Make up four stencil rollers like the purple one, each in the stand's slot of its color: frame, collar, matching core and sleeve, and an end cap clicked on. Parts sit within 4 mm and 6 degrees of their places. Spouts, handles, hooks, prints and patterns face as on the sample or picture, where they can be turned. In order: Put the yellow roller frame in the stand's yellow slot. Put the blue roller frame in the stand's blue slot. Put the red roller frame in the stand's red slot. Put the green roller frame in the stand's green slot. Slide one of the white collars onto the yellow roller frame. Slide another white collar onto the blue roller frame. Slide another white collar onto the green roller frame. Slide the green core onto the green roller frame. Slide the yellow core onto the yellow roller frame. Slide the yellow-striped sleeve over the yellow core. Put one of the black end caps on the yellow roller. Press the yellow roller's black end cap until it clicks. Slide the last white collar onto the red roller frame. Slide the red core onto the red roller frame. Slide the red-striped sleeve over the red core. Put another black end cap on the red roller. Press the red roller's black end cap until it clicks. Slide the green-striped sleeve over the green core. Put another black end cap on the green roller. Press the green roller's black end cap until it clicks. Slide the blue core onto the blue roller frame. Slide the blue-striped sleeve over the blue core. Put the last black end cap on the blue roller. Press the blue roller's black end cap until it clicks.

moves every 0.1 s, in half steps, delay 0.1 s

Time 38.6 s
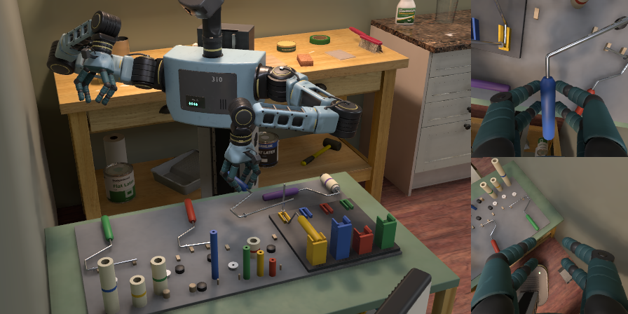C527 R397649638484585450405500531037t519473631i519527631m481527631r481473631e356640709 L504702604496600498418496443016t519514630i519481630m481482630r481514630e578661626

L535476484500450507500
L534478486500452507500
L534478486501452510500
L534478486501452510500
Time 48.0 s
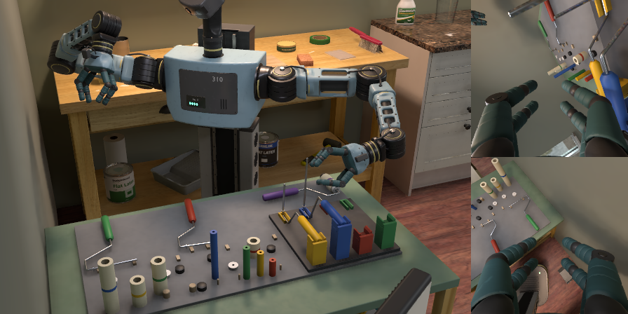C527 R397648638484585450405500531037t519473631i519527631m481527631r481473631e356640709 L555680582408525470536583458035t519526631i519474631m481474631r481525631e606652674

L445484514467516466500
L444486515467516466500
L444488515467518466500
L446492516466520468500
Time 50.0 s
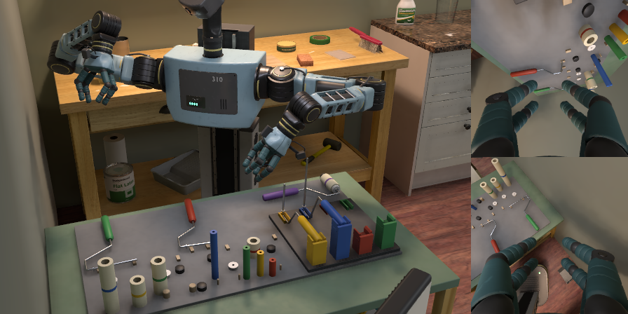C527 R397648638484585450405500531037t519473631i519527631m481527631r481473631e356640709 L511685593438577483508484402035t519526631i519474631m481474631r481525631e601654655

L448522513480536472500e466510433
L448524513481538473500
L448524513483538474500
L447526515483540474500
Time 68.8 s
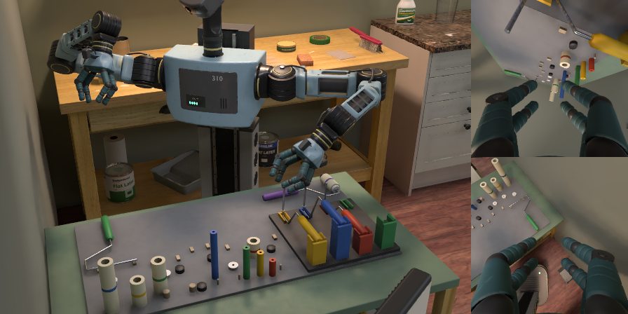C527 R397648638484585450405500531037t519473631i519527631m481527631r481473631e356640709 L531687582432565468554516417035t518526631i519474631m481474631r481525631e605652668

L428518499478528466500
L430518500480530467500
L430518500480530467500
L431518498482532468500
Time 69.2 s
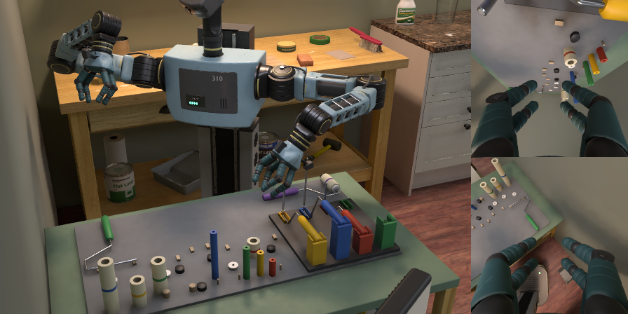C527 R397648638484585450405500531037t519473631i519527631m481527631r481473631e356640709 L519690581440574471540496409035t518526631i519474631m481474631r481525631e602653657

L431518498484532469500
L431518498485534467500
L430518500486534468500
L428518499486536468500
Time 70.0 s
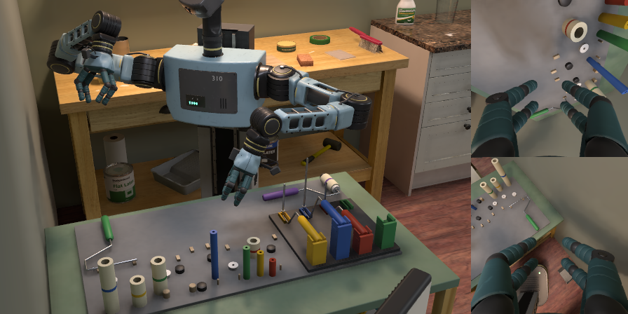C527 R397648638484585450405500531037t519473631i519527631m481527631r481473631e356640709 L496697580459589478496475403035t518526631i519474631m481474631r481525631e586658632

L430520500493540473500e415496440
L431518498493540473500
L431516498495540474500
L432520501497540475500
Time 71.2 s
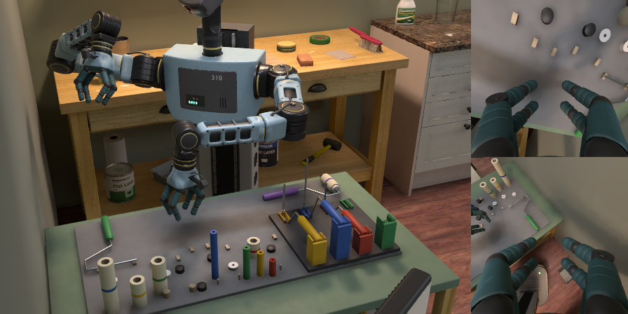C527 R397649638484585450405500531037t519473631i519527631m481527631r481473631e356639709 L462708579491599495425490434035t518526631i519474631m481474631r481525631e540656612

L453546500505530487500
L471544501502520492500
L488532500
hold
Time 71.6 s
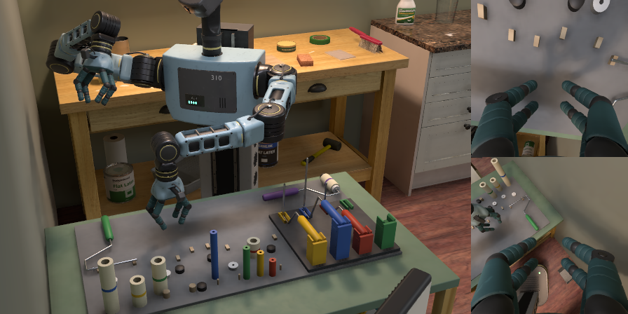C527 R397649638484585450405500531037t519473631i519527631m481527631r481473631e356639709 L454716579499600499415499448035t518526631i519474631m481474631r481525631e524658614

hold
hold
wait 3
L505500503
L506500501
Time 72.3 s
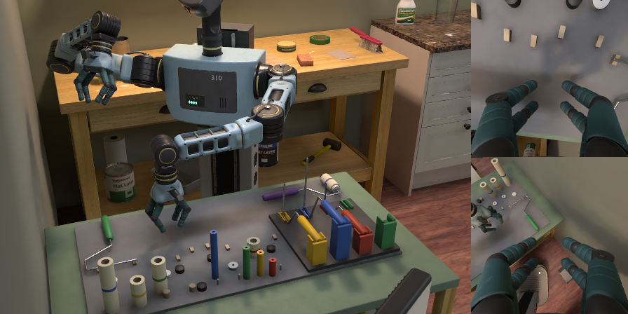C527 R397649638484585450405500531037t519473631i519527631m481527631r481473631e356639710 L454717578499600499414498449035t518526631i519474631m481474631r481525631e523659614

hold
hold
hold
B500499499
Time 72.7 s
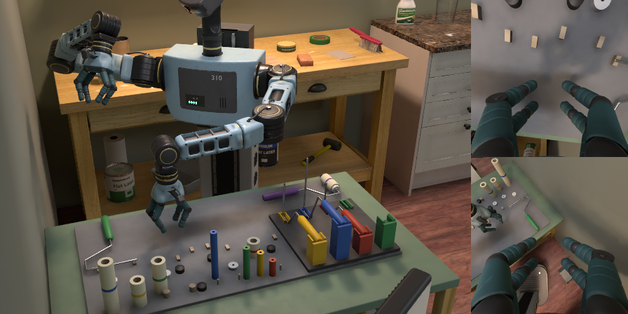C527 R397649638484585450405500531037t519473631i519527631m481527631r481473631e356639710 L455717578499600499414498449035t518526631i519474631m481474631r481525631e524659614

B505494489
B512486472
B519477454
B522471445
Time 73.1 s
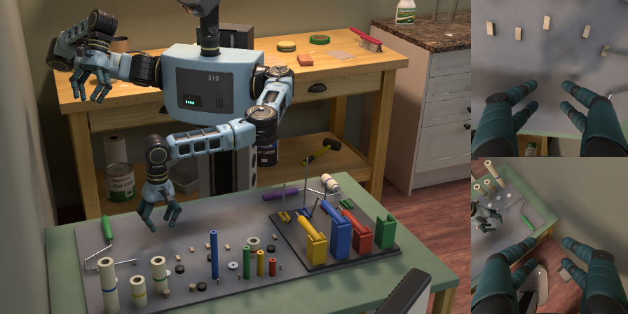C527 R390648641481585450407499536037t519473631i519527631m481527631r481473631e353639713 L444717578498600499412498453035t518526631i519474631m481474631r481525631e517659611

B522471446
B518477457
B511487475
hold
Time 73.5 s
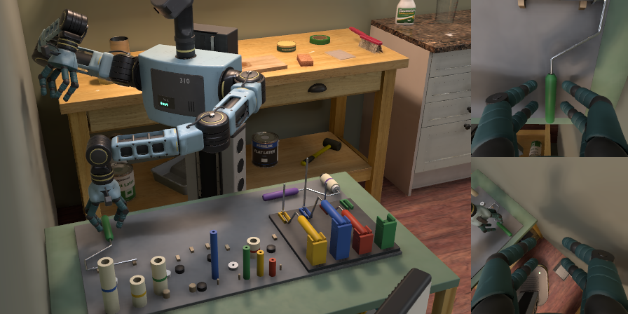C527 R364649650475585454413501549037t519473631i519527631m481527631r481473631e341639728 L409718580499600499406499467035t518526631i519474631m481474631r481525631e488659602

hold
hold
hold
hold
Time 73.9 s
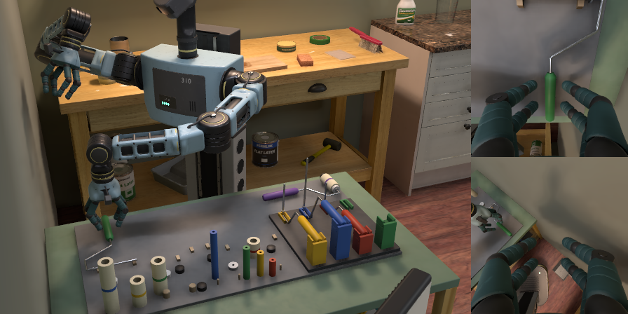C527 R367648650474585454413500549037t519473631i519527631m481527631r481473631e340639728 L411717580498600499406498467035t518526631i519474631m481474631r481525631e486659601

hold
hold
hold
hold
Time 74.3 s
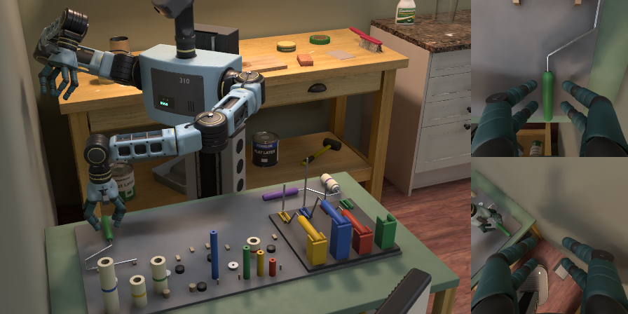C527 R365649650474585454413500549037t519473631i519527631m481527631r481473631e340639729 L410717580499600499406498467035t518526631i519474631m481474631r481525631e485659601

hold
hold
L502516504
L502534504
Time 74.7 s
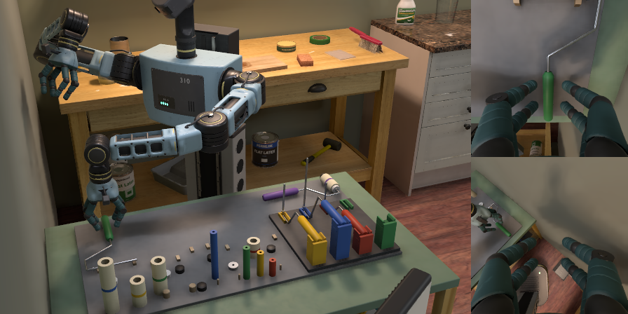C527 R365649650474585454413500549037t519473631i519527631m481527631r481473631e340639729 L410717580499600499406498467035t518526631i519474631m481474631r481525631e485659601

L502546504
L502548504
L503540502
L503530502
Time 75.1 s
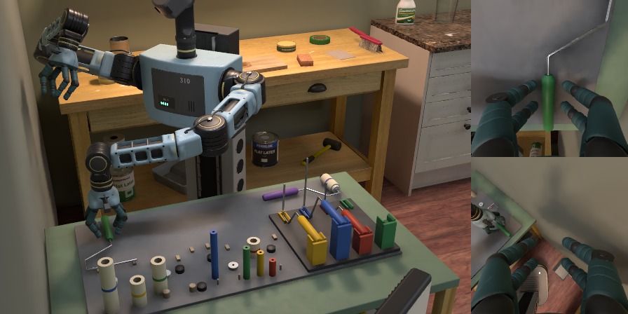C527 R365649650474585454413500549037t519473631i519527631m481527631r481473631e340639729 L410725581499600499406498467035t518526631i519474631m481474631r481525631e485662602

L502516501
L502508501
hold
hold
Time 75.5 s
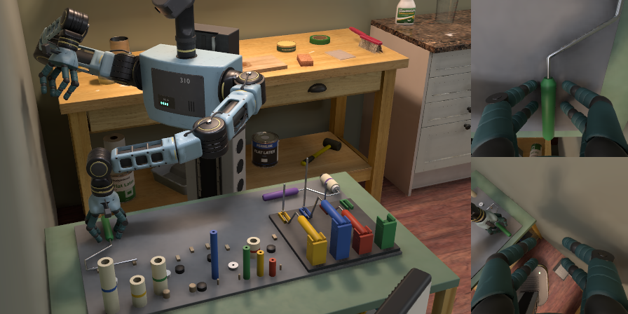C527 R365649650474585454413500549037t519473631i519527631m481527631r481473631e340639729 L410728581499600499406498467035t518526631i519474631m481474631r481525631e484664602

Lt500495500i500506500m500505500r500495500
Lm500510500r500490500
Lt500495500m500504501r500494501
Lt500495500i500506499m500504500r500496500
Lt500495500i500507499m500503500r500497500
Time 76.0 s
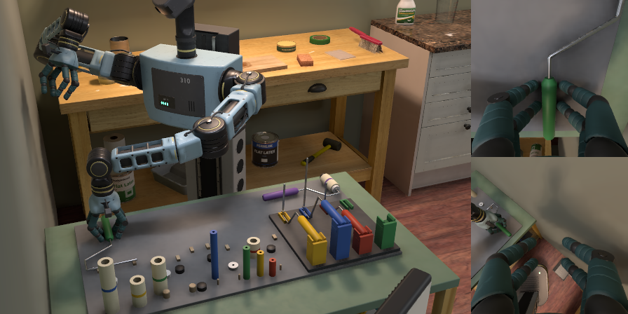C527 R366648650474585454413500549037t519473631i519527631m481527631r481473631e340639729 L410728581499600499406499467029t518521631i519476632m481481631r481519631e484664602

hold
Li500505500
Lt500494498i500509497m500511497r500490497
Lt500488495i500518493m500520492r500481492
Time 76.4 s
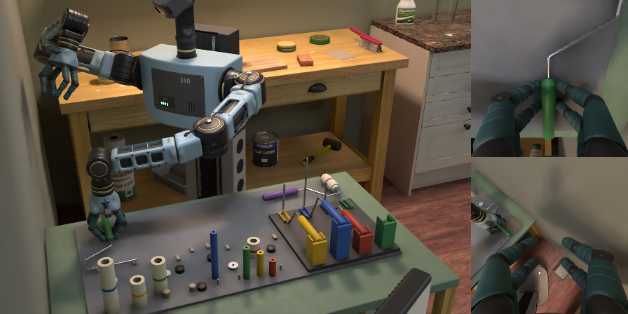C527 R365649650474585454413500549037t519473631i519527631m481527631r481473631e340639729 L410728581499600499406499467020t518517631i519481631m481480631r481517631e484664602

Lt500486494i500521490m500524490r500478490
Lt500488495i500518492m500520491r500482492
Lt500490496i500517493m500519492r500484493
L502496501
L502482501
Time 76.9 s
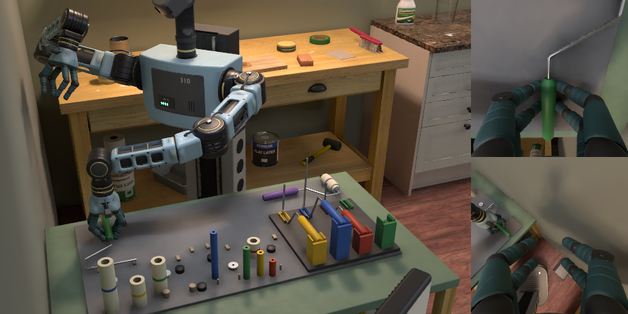C527 R365649650474585454413500549037t519473631i519527631m481527631r481473631e340639729 L410728581499600499406499467016t518515630i519483631m481482631r481515630e484664602

L502462501
L503430502
L504402500
L504380500
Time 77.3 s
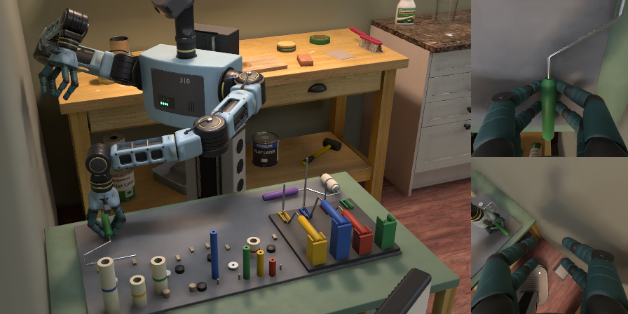C527 R365649650474585454413500549037t519473631i519527631m481527631r481473631e340639729 L410723581498600499406498467016t518515630i519483631m481482631r481515630e485661602

L503370502
L503372502
L503380502
L502402501
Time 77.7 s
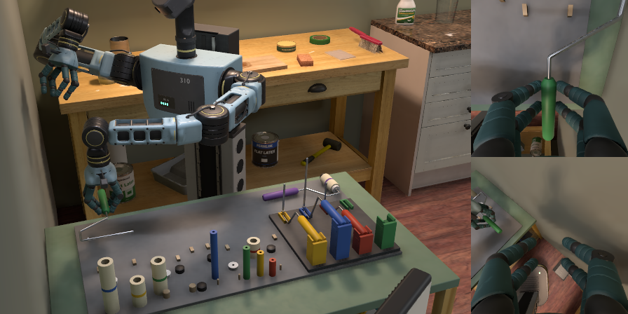C527 R365649650474585454413500549037t519473631i519527631m481527631r481473631e340639729 L410703581498600499406498467016t518515630i519483631m481482631r481515630e485652601

L502428501
L502458501
hold
L504494500
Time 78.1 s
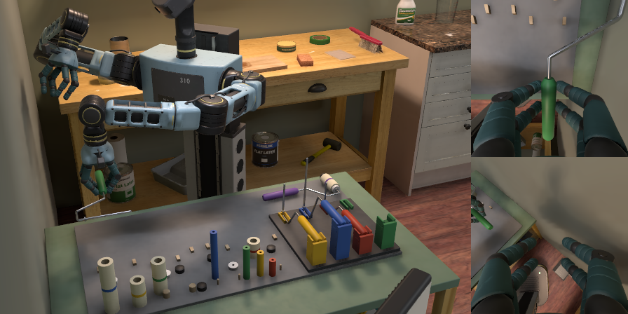C527 R365649650474585454413500549037t519473631i519527631m481527631r481473631e340639729 L410689581498600499406498467016t518515630i519483631m481482631r481515630e484646602

hold
hold
hold
B498503503
B491511513
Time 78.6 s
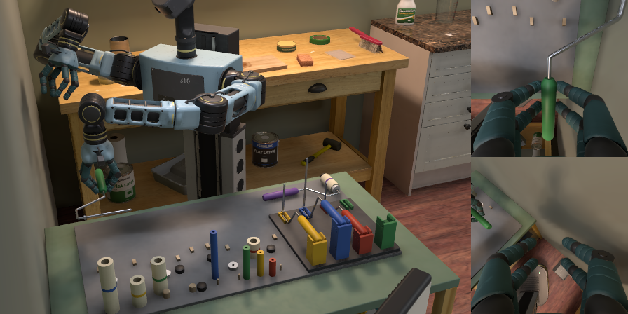C527 R365649650474585454413500549037t519473631i519527631m481527631r481473631e340639729 L410689581499600499406498467016t518515630i519483631m481482631r481515630e484646602

B482523527
B473534539
B467542548
B464545553
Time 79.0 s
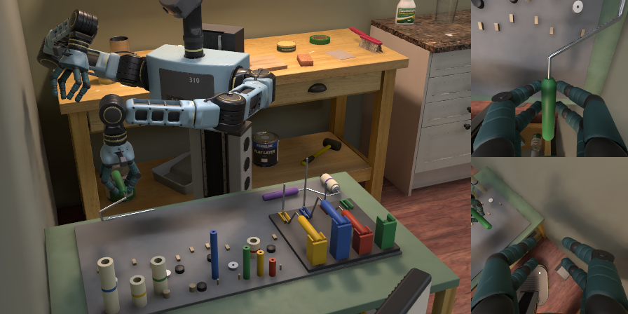C527 R379649645478585452410501543037t519473631i519527631m481527631r481473631e349639722 L429689579499600499408499460016t518515630i519483631m481482631r481515630e503646605

B464545553
B466542549
B472535541
B480525529
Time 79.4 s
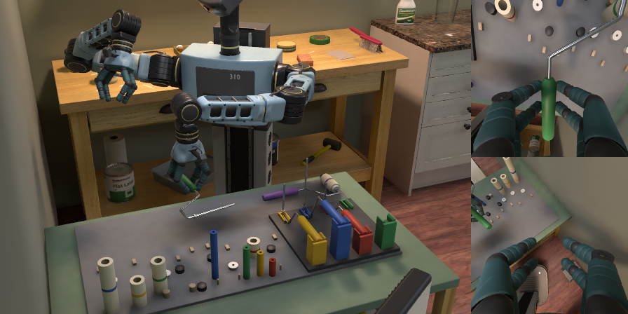C527 R415648639485585449404500528037t519473631i519527631m481527631r481473631e372639710 L474689581499600499415498447016t518515630i519483631m481482631r481515630e541646618

B490513515
hold
hold
hold
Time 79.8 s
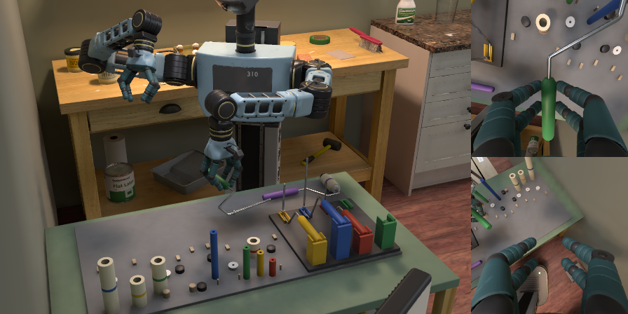C527 R428648638488585448403500523037t519473631i519527631m481527631r481473631e381639706 L490689584498600499419498442016t518515630i519483631m481482631r481515630e554646625

hold
hold
hold
hold
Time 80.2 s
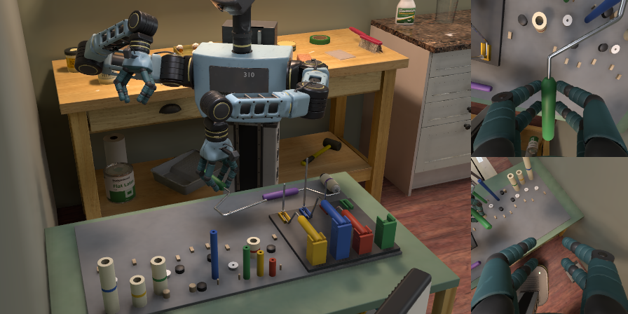C527 R427648638488585448403500523037t519473631i519527631m481527631r481473631e380639706 L489689583499600499419498442016t518515630i519483631m481482631r481515630e554646624

hold
hold
hold
hold
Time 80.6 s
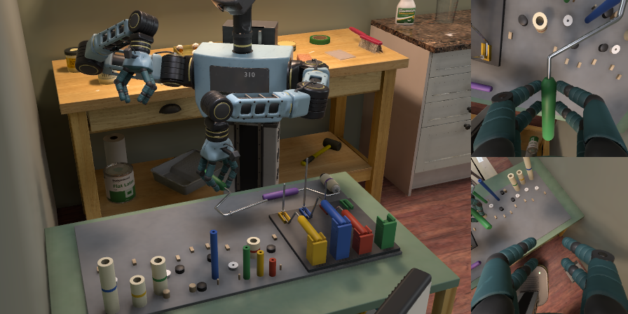C527 R426649638488585449403500523037t519473631i519527631m481527631r481473631e381639706 L489689583499600499418498442016t518515630i519483631m481482631r481515630e554646624

L512484503499492502500
L524472503499482502500
L540466503501470503500
L554470504500460504500
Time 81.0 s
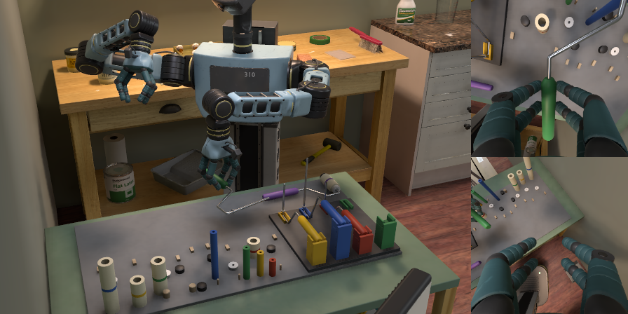C527 R427649638488585448403500523037t519473631i519527631m481527631r481473631e381639706 L490687583498600498421498439016t518515630i519483631m481482631r481515630e556645624

L561478504500454504500
L563482503499452506500
L563488503500452507500
L565490504499452509500
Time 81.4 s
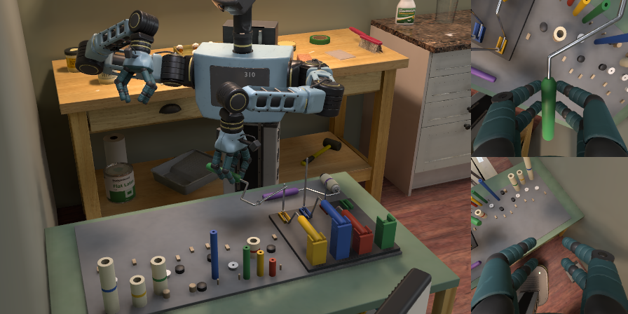C527 R427649638488585448403500523037t519473631i519527631m481527631r481473631e381639706 L499683584496600497438495422016t518515630i519483631m481482631r481515630e565644624

L564492506499450509500
L564492506501450510500
L562492505500452512500
L563494503502452513500
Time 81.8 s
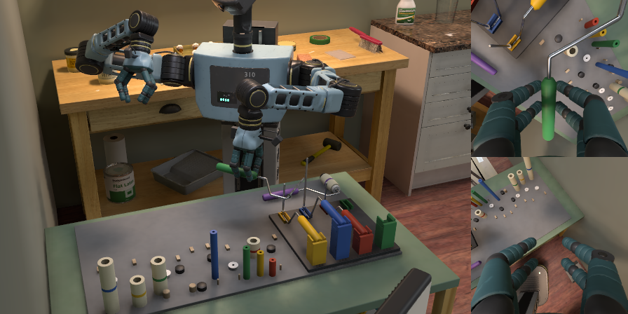C527 R427649638488585448403500523037t519473631i519527631m481527631r481473631e380639706 L509682584492600495462492408016t518515630i519483631m481482631r481515630e577645625

L563494503501452514500
L563494503501452514500
L562492505501454517500
L562492505500454519500
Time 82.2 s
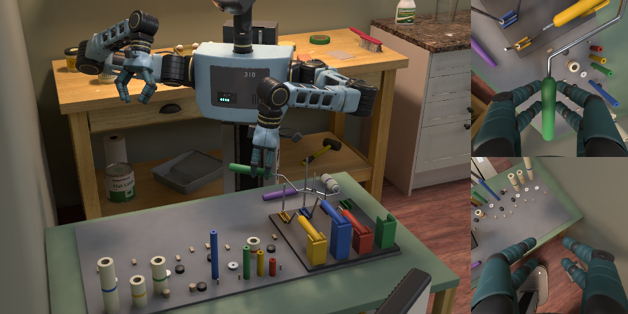C527 R427649638488585448403500523037t519473631i519527631m481527631r481473631e381639706 L519681584486599492490490401016t518515630i519483631m481482631r481515630e589647628

L562494505502456520500
L562494505504456521500
L561494504504456524500
L561494504504458524500
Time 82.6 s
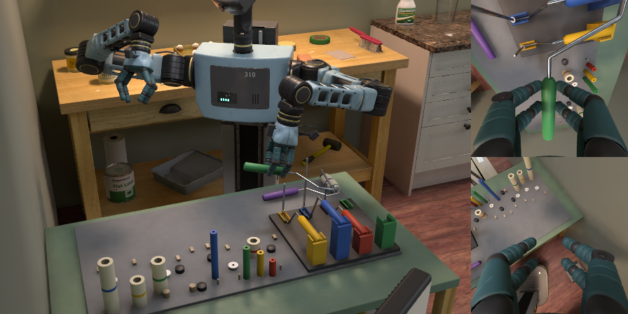C527 R427648638488585448403500523037t519473631i519527631m481527631r481473631e381639706 L529680585478597488517491402016t518515630i519483631m481482631r481515630e601649634

L560494506505458526500
L560496506505458526500
L560496506507460527500
L558498504509460528500
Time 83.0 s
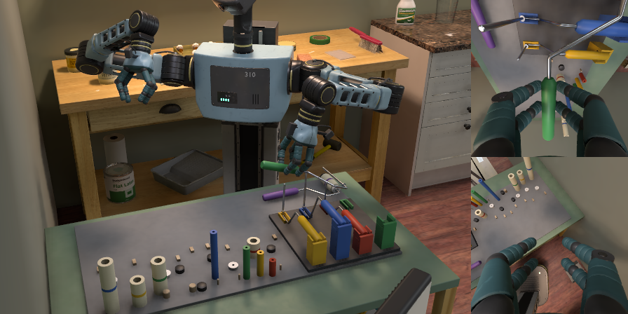C527 R427649638488585448403500523037t519473631i519527631m481527631r481473631e381639706 L538679585467593483541498409016t518515630i519483631m481482631r481515630e611651642

L558498504509462528500
L558500504509462531500
L558500504511464532500
L556500503510466534500
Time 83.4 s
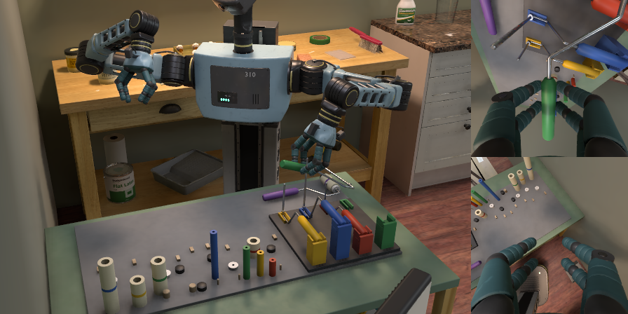C527 R427648638488585448403500523037t519473631i519527631m481527631r481473631e381639706 L548679585456587479560511421016t518515630i519483631m481482631r481515630e620653652

L556502503512468535500
L554504504512468535500
L555506505513468536500
L554508504515470537500
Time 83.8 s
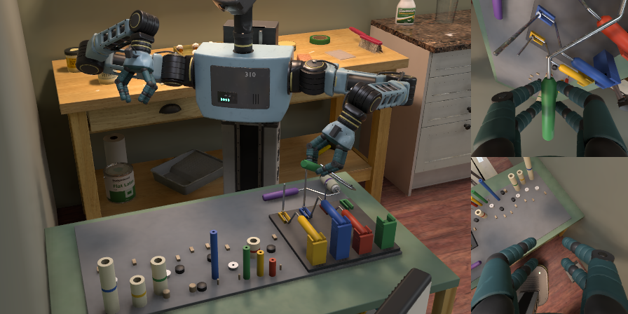C527 R427648638488585448403500523037t519473631i519527631m481527631r481473631e381639706 L557679586444579475570528434016t518515630i519483631m481482631r481515630e626653663

L554508504514472539500
L554510504516474540500
L554512504516476540500
L552512503517478541500
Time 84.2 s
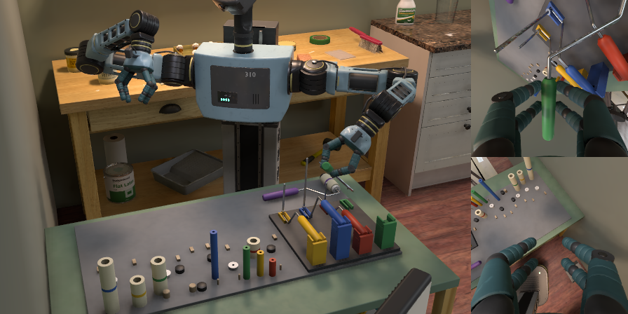C527 R427648638488585448403500523037t519473631i519527631m481527631r481473631e381639706 L565681586433568471571549450016t518515630i519483631m481482631r481515630e630652673

L552514503517480541500
L552516503517480541500
L552520503519482542500
L549520504519484542500t500491497i500518492m500519492r500483492
